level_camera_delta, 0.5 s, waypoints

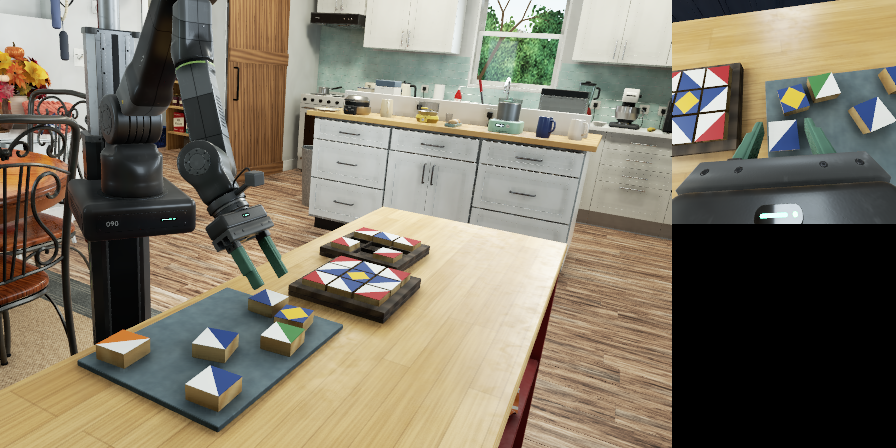R -88 347 836, 57 75 -33, -50 0 -87, 58. Base. Camera 422, 2 28 96, 100 -8 0

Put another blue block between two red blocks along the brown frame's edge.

R502535504499499499500
